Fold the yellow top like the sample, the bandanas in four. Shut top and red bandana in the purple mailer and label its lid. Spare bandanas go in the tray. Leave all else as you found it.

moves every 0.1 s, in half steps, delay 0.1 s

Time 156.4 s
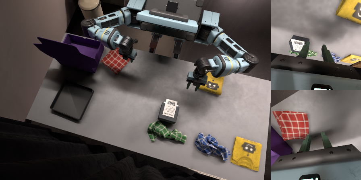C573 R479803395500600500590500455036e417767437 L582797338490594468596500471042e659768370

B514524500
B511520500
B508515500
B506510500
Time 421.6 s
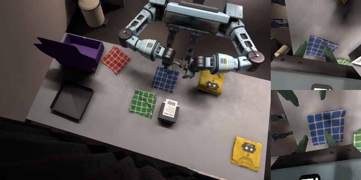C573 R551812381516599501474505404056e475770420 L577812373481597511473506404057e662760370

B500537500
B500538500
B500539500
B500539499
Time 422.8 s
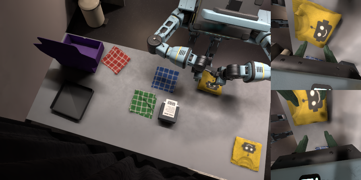C573 R597812367516599501474505404056e521770407 L623812359480597511473506404057e708760356

B500525500
B500522500
B500519500
B500515500
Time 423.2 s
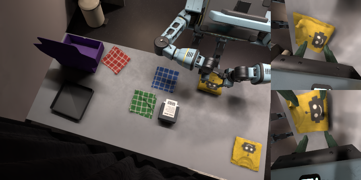C573 R607812364516599501474505404056e532770404 L633812356480597511473506404057e719760353

B500512500
B500508500
B500505500
hold
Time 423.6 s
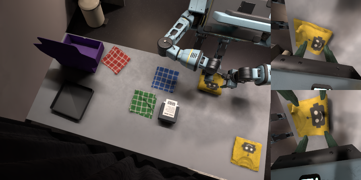C573 R612812363516599501474505404056e537770402 L637812355480597511473506404057e724760352

hold
hold
R499500496504500499500 L498500494504500499500
R497502490510502497503 L497500488510502497503
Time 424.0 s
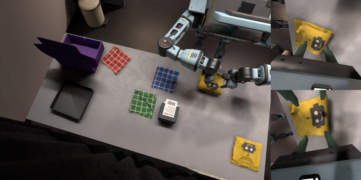C573 R612812363516599501474505404056e538770402 L637812355481597512473506404057e724760352

R495504483515504495500 L495504483515504495500
R494506479521504494500 L491506478519504492500
R493510477525504493500 L490510474522504491500
R493514475526506490503 L490512474527506492503
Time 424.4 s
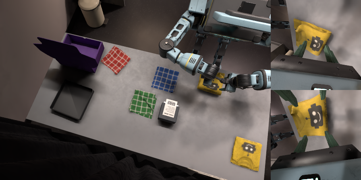C573 R611813359520597513472519406059e540772401 L636812351485596524471519406060e720763350

R493516477526506490500 L493516475527506492500
R494518479527506492500 L494518479526506490500
R495520483527506492500 L493520483526504490500
R496524487529504492500 L494524485526502490500
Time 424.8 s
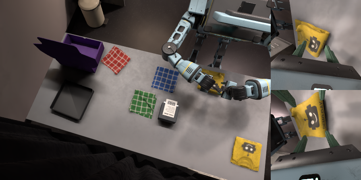C573 R609816354528591531470539413062e545776397 L634816346493590543469539413063e711768349

R496528487529502492500 L494530487528500490500e448526501
R497532488526500490500 L495534489528500490500
R497534490524500491500 L495534491524500491500
R498532494522500491500 L496534495521500492500
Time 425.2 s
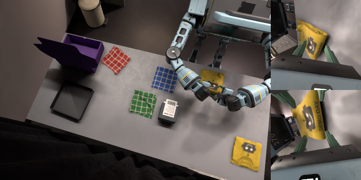C573 R608822352535580549472559424062e552782393 L633822343499579561472559424063e700775349

R499526496517500495500 L499526496517500493500
R499518498512500497500e519504492 L499518498511500495500
R500510500 L498510501506500498500
hold
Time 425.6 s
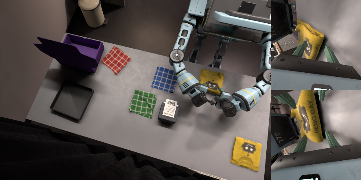C573 R608827351538572558475568431062e558786391 L633827342503572570475568431063e692781351

hold
hold
R502502499 L504502501
R503506503 L505504503
R504506507 L506506507
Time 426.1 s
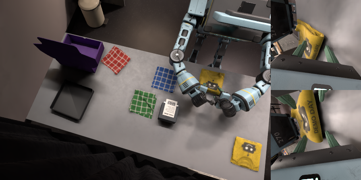C573 R608828351538572558475568431062e558786391 L633828342503571570475568431063e692782351

R505504509 L505504509499500498500
R506502513 L506502513
R505500515 L506500513
R505500515 L506500515
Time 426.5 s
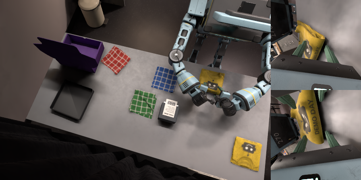C573 R609829353538572558475568431062e556787391 L634829344503572570476568431063e695782350

R506500513 L505500515
R503500512 L503500512
R503498510 L503500510
R502500506
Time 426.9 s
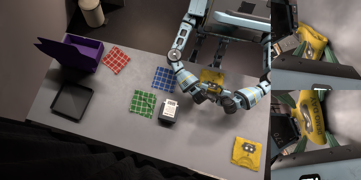C573 R610829356538572558475568431062e554788393 L635829347503572570476568431063e698782350

hold
R500500500
hold
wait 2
R501500502 L501500502
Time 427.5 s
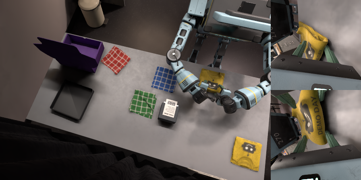C573 R610828357538572558475568431062e553788393 L635829348503572570476568431063e699782349

L501502502
R501502504 L503502503
R504502505502498499493 L504502505501502502493
R504502505 L501502504
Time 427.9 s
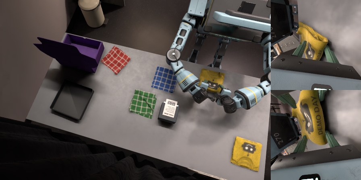C573 R611829357538572558475568431062e553788393 L636829349503572570475568431063e699782349

R501500504500500500484 L501502504500500500484
L501498502
R501498502500500500490 L500496500500500500490
R502496501 L500496500
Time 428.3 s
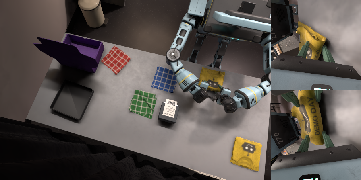C573 R611829358538572558475568431037e552788393 L636829349503572570475568431037e700783349

R500494500500500500490 L501496502500500500490
R500494500500500500490 L500494500500500500490
R500494500500500500490 L500494500500500500490
R500494500500500500490 L500494500500500500490
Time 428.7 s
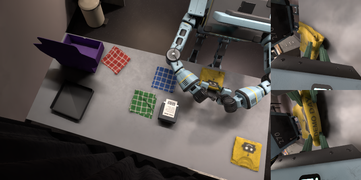C573 R611828358537572558476568431024e552788393 L636828349503572570475568431022e700782349

R501494502500500500491 L501494502500500500492
R501494502500500500492 L501494502
R501496502500500500493 L501494502500500500492e502488499
R501496502500500500494
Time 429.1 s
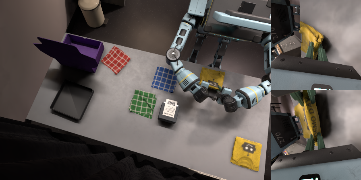C573 R611826359537572558476568431011e552787393 L636827350503571570475568431015e701782349

R501496502500500500495 L501496502
R500498500500500500495
L500498500500500500494
L500500500500500500494
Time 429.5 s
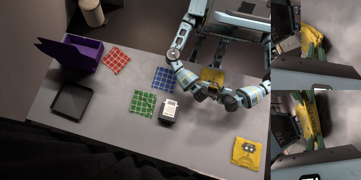C573 R611826359537572558475568431010e552787393 L636826350503572570475568431011e701780349

L500500500500500500495
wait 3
R501492502497500503500 L501492502496500501500
R502482506493500504500 L501484504492500502500
R502472508488500503500 L502472506487500504500
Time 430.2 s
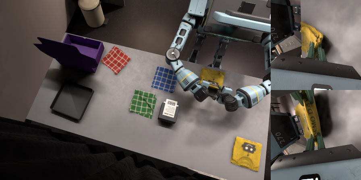C573 R611825359536574557475567430010e552786393 L636825350503573568474567430011e701780349

R503464510485500505500 L502462508485500506500
R503454512481500508500 L505452511481500508500
R504448513478500509500 L506448513477500507500
R505444515476500509500e475450516 L507444517475500507500e537448506
